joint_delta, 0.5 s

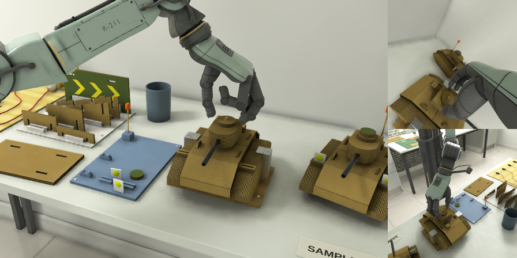R joints 61 31 82 -21 -83 37, 354 -624 1008, 3 1 -100, -19 -98 -1, 50, tips 19 21 149, 31 91 150, 8 91 150, -13 49 80. Torso joints 759. Camera -388 -559 1354, 88 1 -47, 2 -100 2

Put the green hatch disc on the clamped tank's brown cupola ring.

R465409661483425497499t500500500i500500500m500500500r500500500
